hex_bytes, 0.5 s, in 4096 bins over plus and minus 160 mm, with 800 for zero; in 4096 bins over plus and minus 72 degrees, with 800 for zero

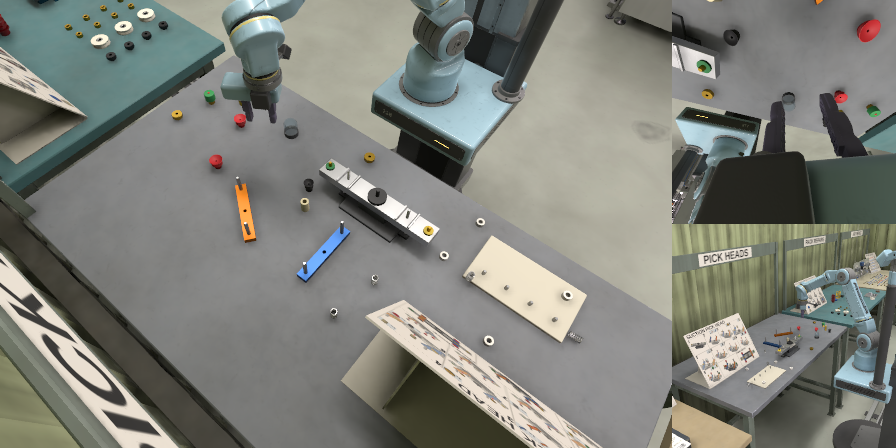R -126 611 605, 1 100 0, -99 1 11, 36. Base. Camera 775, 1 86 50, 100 -1 0

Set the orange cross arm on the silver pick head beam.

C0091BBA38037FD66E800800800800
